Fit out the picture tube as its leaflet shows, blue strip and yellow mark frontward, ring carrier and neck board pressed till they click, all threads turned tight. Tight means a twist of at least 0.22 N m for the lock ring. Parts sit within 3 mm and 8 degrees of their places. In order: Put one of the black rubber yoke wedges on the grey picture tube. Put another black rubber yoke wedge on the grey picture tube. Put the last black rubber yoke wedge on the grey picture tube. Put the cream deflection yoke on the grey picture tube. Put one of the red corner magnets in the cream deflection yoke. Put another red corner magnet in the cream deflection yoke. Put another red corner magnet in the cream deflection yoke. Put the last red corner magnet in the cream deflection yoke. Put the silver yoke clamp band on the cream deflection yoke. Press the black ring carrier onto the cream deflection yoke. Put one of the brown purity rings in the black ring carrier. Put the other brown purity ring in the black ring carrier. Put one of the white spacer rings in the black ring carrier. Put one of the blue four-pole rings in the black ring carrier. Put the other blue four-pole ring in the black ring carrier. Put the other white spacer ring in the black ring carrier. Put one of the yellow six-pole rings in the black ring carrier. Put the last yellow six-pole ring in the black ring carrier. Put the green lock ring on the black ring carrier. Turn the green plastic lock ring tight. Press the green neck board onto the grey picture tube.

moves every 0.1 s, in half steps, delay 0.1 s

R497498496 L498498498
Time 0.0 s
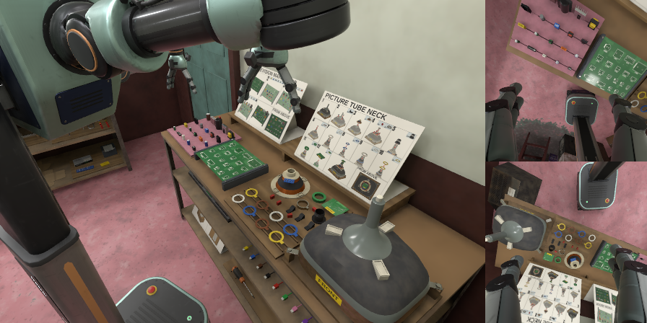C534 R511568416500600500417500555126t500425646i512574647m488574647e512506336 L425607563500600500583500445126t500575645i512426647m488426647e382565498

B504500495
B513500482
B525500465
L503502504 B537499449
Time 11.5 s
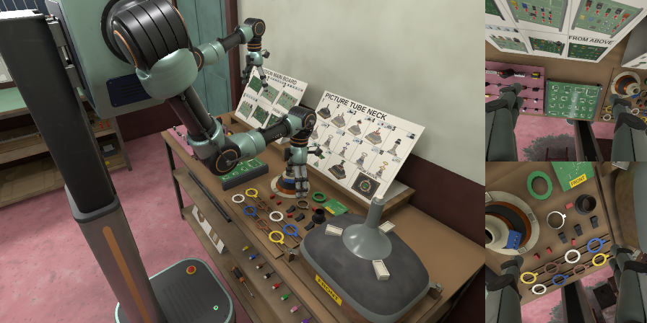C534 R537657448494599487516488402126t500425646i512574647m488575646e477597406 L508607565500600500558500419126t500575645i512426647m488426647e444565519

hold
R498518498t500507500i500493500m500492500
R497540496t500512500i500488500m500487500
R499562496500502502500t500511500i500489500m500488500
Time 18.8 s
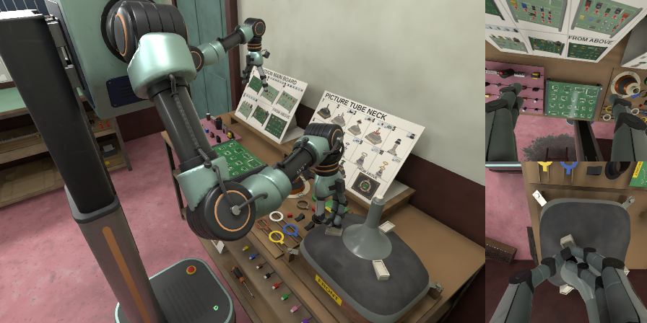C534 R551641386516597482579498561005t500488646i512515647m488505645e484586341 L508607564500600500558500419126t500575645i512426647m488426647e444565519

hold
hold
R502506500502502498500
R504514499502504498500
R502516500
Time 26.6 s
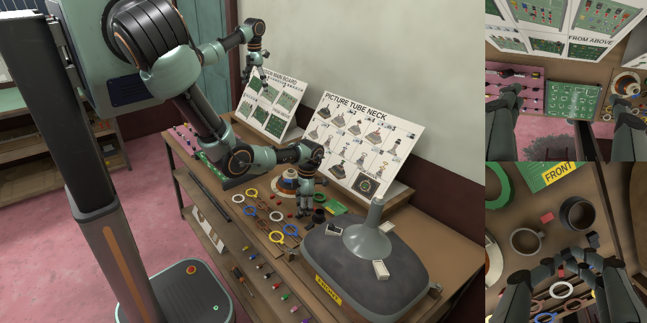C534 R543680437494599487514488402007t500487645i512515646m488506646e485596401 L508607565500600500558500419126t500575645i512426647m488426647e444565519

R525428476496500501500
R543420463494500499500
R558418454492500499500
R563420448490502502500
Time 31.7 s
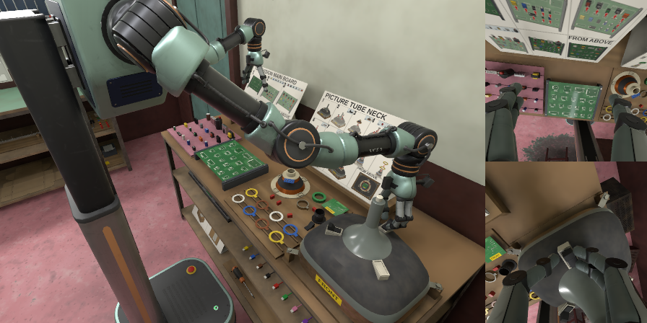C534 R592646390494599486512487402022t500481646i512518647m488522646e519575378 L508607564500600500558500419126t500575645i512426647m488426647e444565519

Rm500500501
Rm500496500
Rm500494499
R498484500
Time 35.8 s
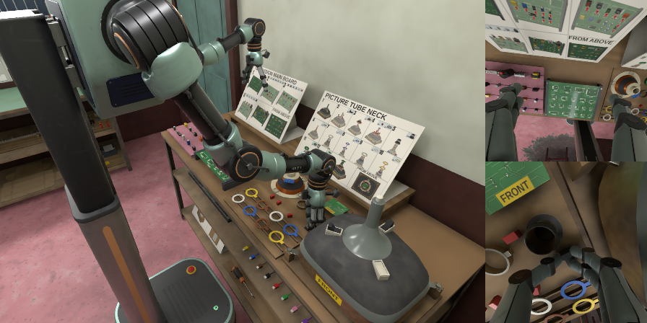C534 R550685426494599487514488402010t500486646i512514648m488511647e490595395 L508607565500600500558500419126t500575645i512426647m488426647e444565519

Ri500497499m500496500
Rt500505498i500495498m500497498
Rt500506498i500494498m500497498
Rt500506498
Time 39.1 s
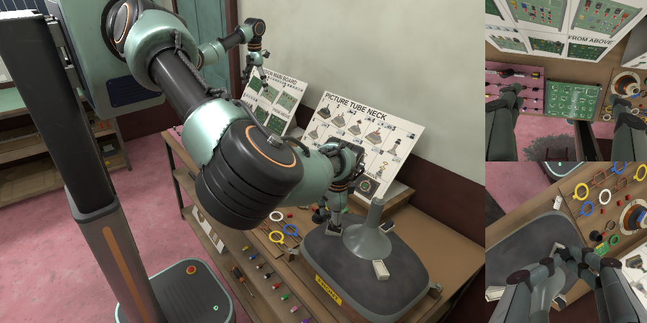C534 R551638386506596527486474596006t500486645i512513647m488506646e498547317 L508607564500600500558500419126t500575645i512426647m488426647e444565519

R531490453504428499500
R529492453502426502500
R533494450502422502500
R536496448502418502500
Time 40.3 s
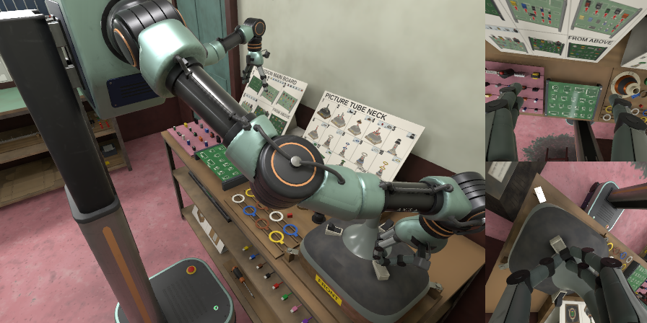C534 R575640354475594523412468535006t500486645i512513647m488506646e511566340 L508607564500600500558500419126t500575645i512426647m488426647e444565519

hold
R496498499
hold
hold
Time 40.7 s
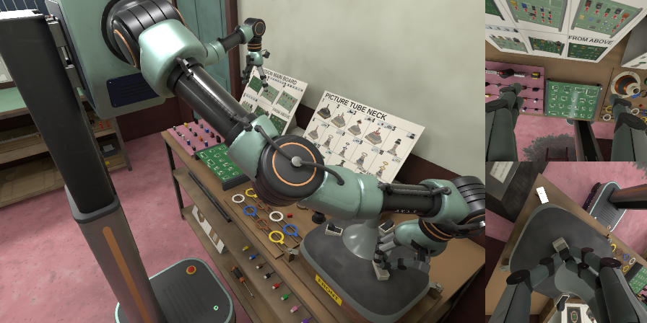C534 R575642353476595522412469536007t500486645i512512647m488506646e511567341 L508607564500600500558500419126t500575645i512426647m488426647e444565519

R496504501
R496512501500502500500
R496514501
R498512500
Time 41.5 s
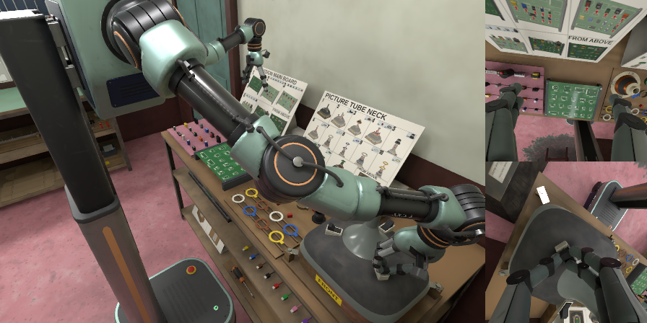C534 R575646353476595522412469536007t500486645i512512647m488506646e512568344 L508607564500600500558500419126t500575645i512426647m488426647e444565519

R492500501486500478500i500494497
R490500504484500478500i500493497
R492500503492502485500
R494498501497502494500
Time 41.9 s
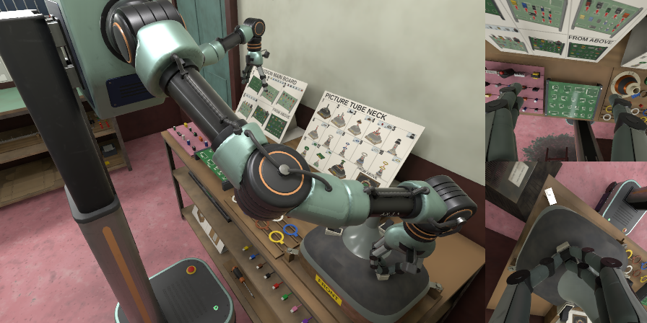C534 R575646353489599513409485538006t500486645i512513647m488506646e505567334 L508607564500600500558500419126t500575645i512426647m488426647e444565519

R496498501
hold
Rt500503499i500495498
Rt500501500i500498500
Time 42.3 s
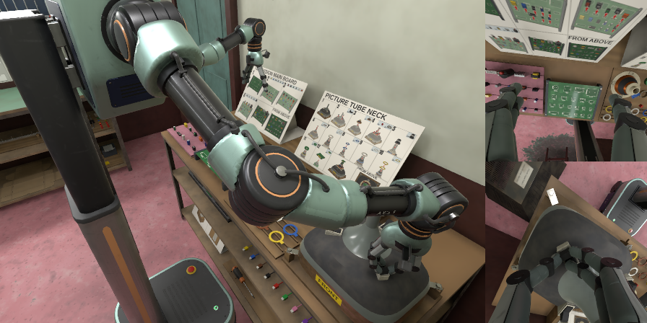C534 R574646354492599512409488539006t500486645i512512647m488506646e503567333 L508607564500600500558500419126t500575645i512426647m488426647e444565519

Rt500499500i500501500m500501500
Rt500498500i500502500m500503500
Rt500496500i500503500m500504500
Rt500495500i500505500m500505500
Rt500495500m500510501
Rt500499500m500511501
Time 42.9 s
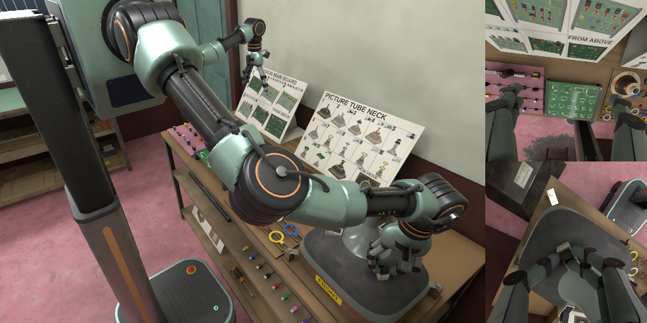C534 R574646353492599512409488539015t500481646i512517647m488510645e503567333 L508607564500600500558500419126t500575645i512426647m488426647e444565519

Rm500511501
Rm500506501
Rm500501501
Rm500498500
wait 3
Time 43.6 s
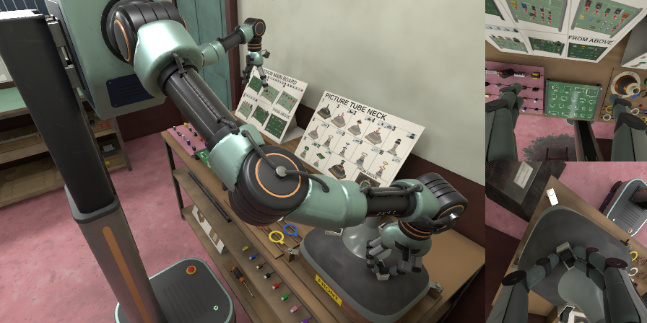C534 R574646353492599512409488539021t500480646i512518647m488519647e503567333 L508607564500600500558500419126t500575645i512426647m488426647e444565519

R496478501
R496462501t500496500i500504500m500503500
R488460504t500488500i500512500m500512500
R474466514t500487500i500513500m500513500
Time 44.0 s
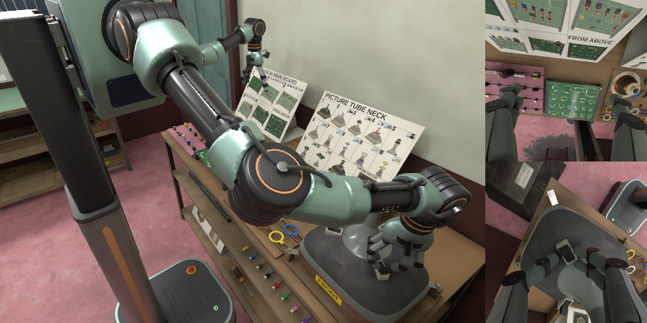C534 R574641354492599512409488539029t500476646i512523647m488522647e503562329 L508607564500600500558500419126t500575645i512426647m488426647e444565519

R449476534500498500500
R426484554
R412490571500498498500
R414494581498496498500t500499500
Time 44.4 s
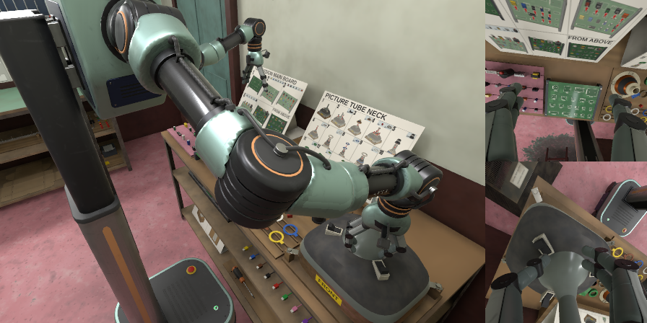C534 R563638362492599511408489538048t500467646i512532647m488532647e501554322 L508607564500600500558500419126t500575645i512426647m488426647e444565519

R423498591498496498500
R438500597498496498500
R455502602498496498500
R474506603498496498500
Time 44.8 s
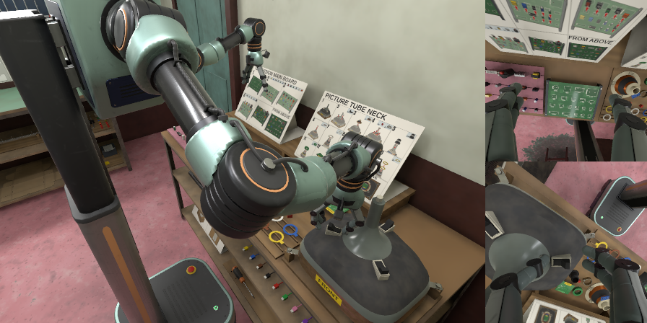C534 R549638381494599509407491536049t500467646i512532647m488532647e497559322 L508607564500600500558500419126t500575645i512426647m488426647e444565519

R489512607497496496500
R501518607495496497500
R509524610495496497500
R514532611495496497500
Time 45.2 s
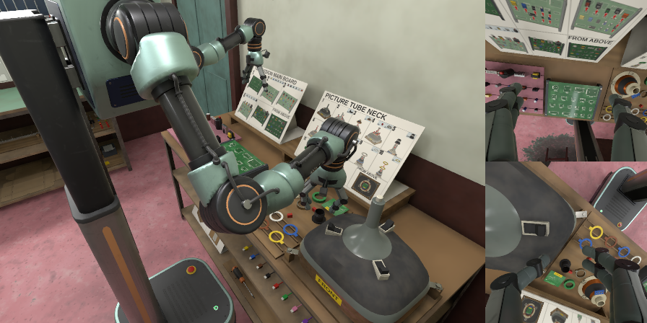C534 R548642406495600506406494533049t500466646i512532647m488532647e489591353 L508607564500600500558500419126t500575645i512426647m488426647e444565519

R515538607
R517542605497496496500
R516546601497496496500
R513548597497496494500
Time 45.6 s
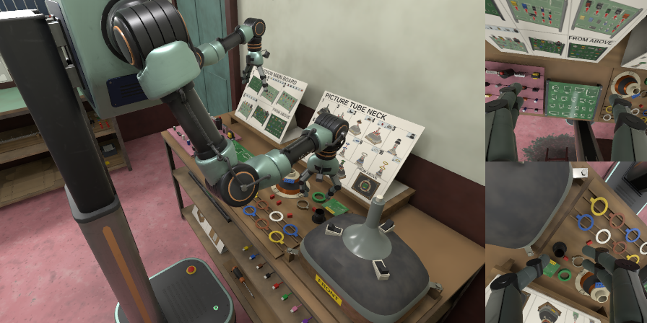C534 R551650426496600504405495531049t500466646i512532647m488532647e487597376 L508607565500600500558500419126t500575645i512426647m488426647e444565519

R509542582497496496500
R505530560
R503516534500500498500
hold
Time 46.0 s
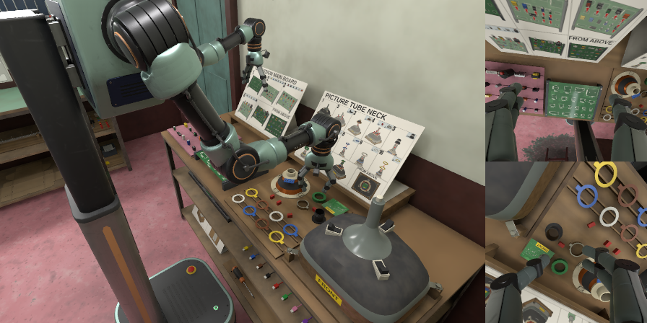C534 R553658442497600502404497529049t500466646i512532647m488532647e489596395 L508607565500600500558500419126t500575645i512426647m488426647e444565519

hold
hold
hold
hold
R500500500
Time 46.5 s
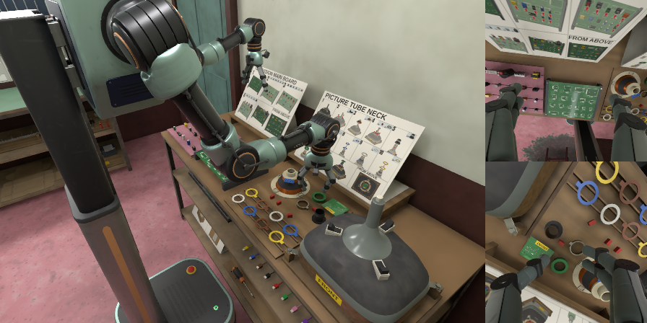C534 R554659442498600502404497529049t500466646i512532647m488532647e489596397 L508607564500600500558500419126t500575645i512426647m488426647e444565519

R502500498
hold
hold
hold
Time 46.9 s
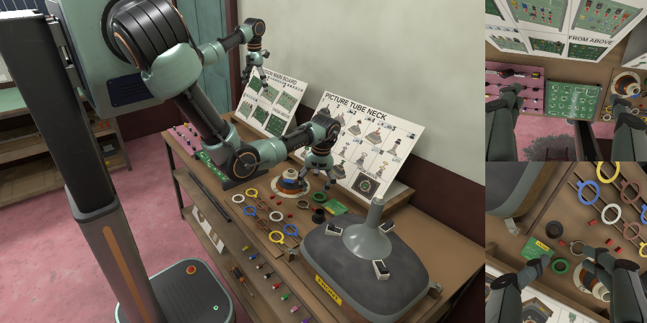C534 R554659442498600502404497529049t500466646i512532647m488532647e489596396 L508607565500600500558500419126t500575645i512426647m488426647e444565519

B500502499
B501513496
B503528491
B505543487
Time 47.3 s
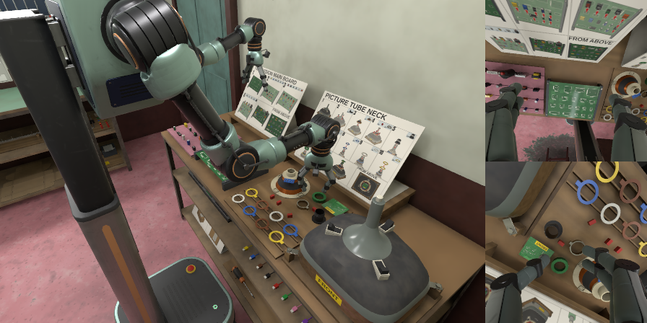C534 R553659443498600503405497530049t500466646i512532647m488532647e488596398 L508607565499600501558501418126t500575645i512426647m488426647e444565520

B506552485
B506554484
B506549485
B505537488
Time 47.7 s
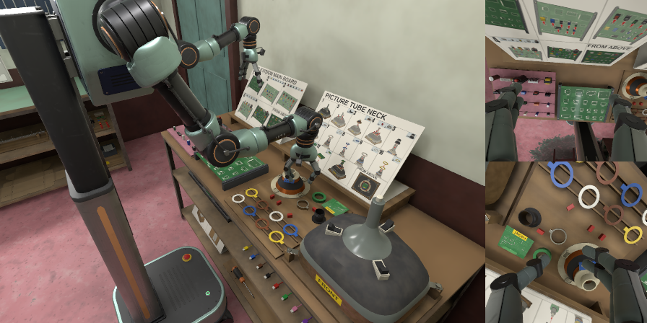C534 R542659459498600502406498535049t500466646i512532647m488532647e475596416 L502608584500600499554500416126t500575645i512426647m488426647e437565541

B503521493
hold
hold
hold
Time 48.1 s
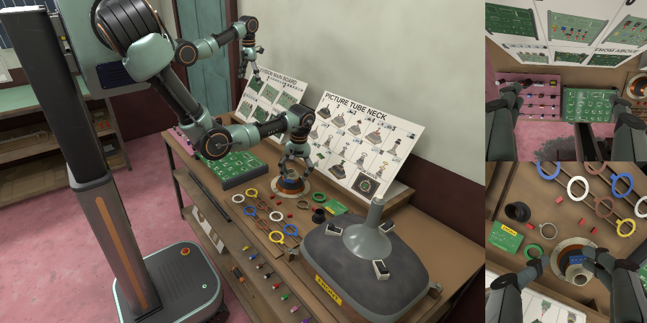C534 R540659461498600502407498536049t500466646i512532647m488532647e472596420 L503607586500600500553500415126t500575645i512426647m488426647e436565545

hold
hold
hold
hold
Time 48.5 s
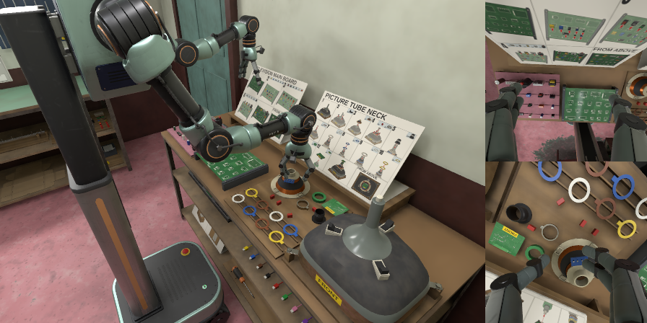C534 R540659461498600502407497536049t500466646i512532647m488532647e472596419 L503607586500600500553500415126t500575645i512426647m488426647e436565545

hold
hold
R497498521
R498498549498498498500
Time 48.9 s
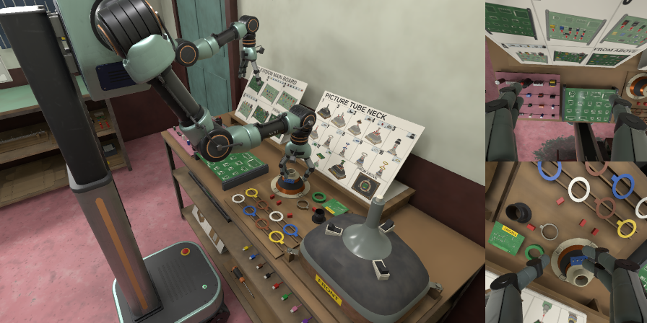C534 R540659461498600502407497536049t500466646i512532647m488532647e472596420 L503607586500600500553500415126t500575645i512426647m488426647e436565545

R500500579
R500502591498498498500
R498506579498498498500
R498510553498498498500
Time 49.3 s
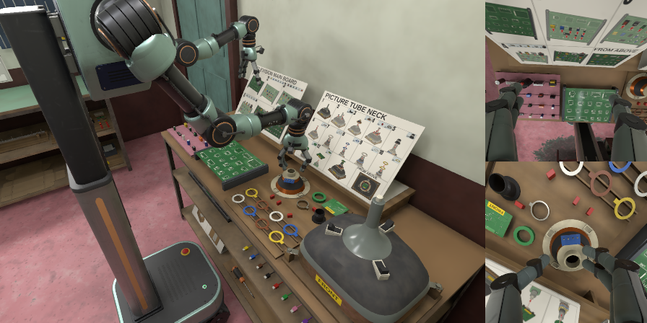C534 R541660477499600501406499534049t500466646i512532647m488532647e474592432 L503607586500600500553500415126t500575645i512426647m488426647e436565545

R498508525500498498500
hold
hold
hold
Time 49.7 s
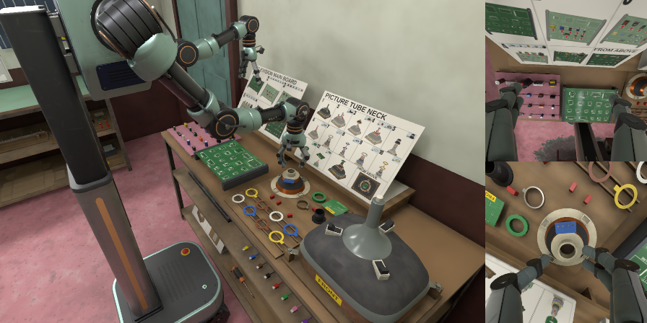C534 R540661482500600500406500533049t500466646i512532647m488532647e476588438 L503607586500600500553500415126t500575645i512426647m488426647e436565545

R500520498500498500500
R498540498500496500500
R497542496
R498532498
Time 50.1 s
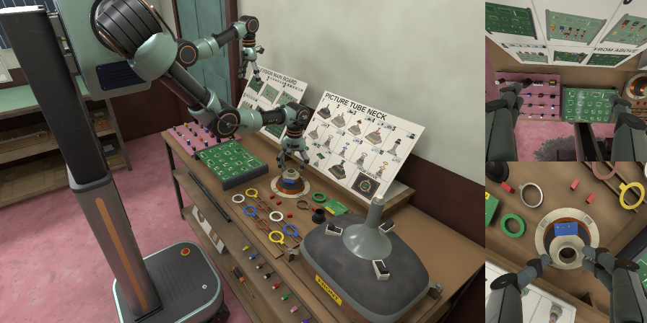C534 R540667482499600500405500532049t500466646i512532647m488532647e477587438 L503607586500600500553500415126t500575645i512426647m488426647e436565545

R498516498
R498502498
hold
Rt500504500i500495500m500496500
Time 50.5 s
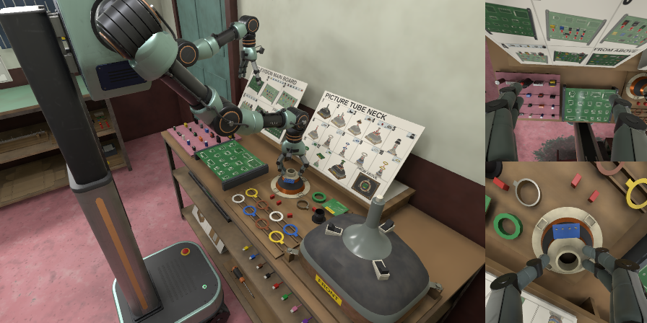C534 R540670482500600500405500532049t500466646i512532647m488532647e479586438 L503607586500600500553500415126t500575645i512426647m488426647e436565545

Rt500505500i500494500m500495500
Rt500505500i500494500m500495500
Rt500506500i500494500m500495500
Rt500506500i500494500m500495500
Rt500506500i500494500m500499500
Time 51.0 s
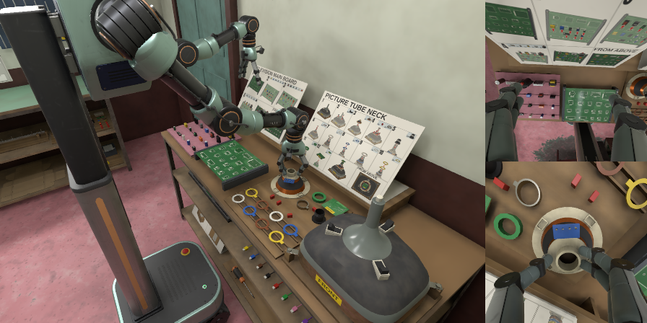C534 R540670482500600500405500532037t500472646i512526647m488527647e479586438 L503607586500600500553500415126t500575645i512426647m488426647e436565545

Rt500506500i500499500
Rt500504498i500495498m500496499 L498498498
Rt500511496i500489496m500489497
Rt500517493i500483494m500484495
Rt500519492i500483494m500484495
Rt500519493
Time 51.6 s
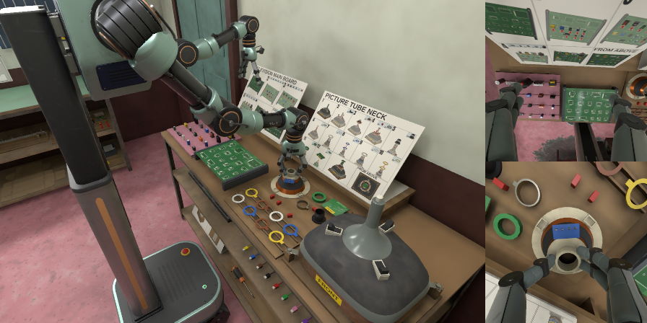C534 R540670482500600500405500532029t500477645i512523646m488525646e478586438 L503607586500600500553500415126t500575645i512426647m488426647e436565545

Ri500484495
Rt500518493m500484496
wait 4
R498494498
hold
hold
R498478500
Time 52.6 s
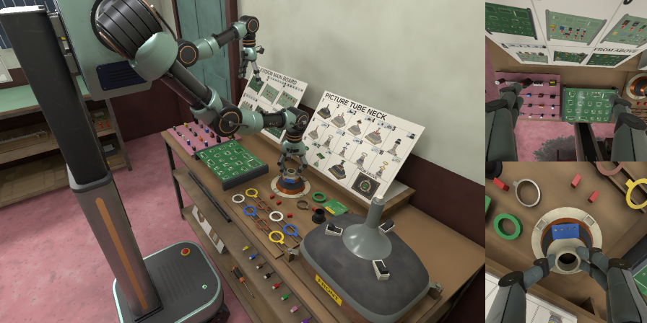C534 R540670482500600500405500532029t500478645i512522646m488524647e478587438 L503607586500600500553500415126t500575645i512426647m488426647e436565545

R498462498
R497450494
R497444484500502500500
R504440459500506500500
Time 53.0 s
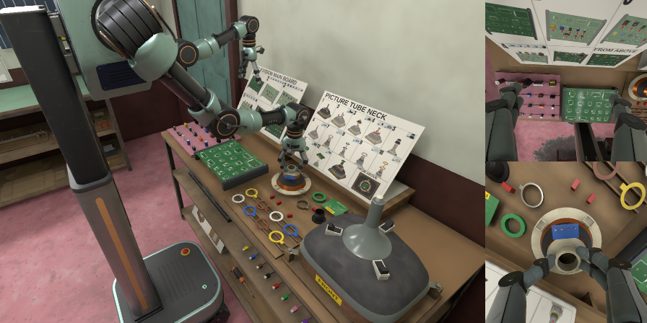C534 R540663482500600500405500532029t500478645i512522647m488524647e475589436 L503607586500600500553500415126t500575645i512426647m488426647e436565545

R507442432500512500500
R511444413500516500500
R514440407500516500500
R516440406500516500500
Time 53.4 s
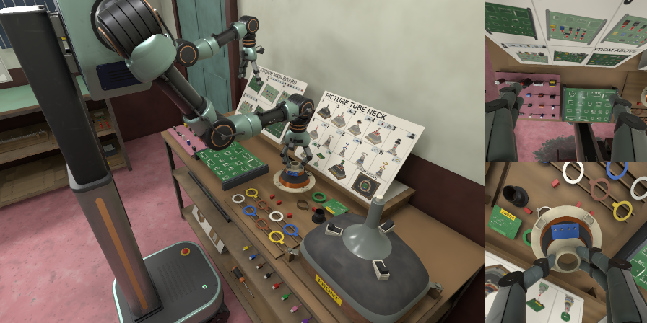C534 R543652467500600500408500540029t500478645i512522647m488524647e474594424 L503607586500600500553500415126t500575645i512426647m488426647e436565545

R515436404500518500500
R514434407500518502500
R514432409500516502500
R515432413498516500500
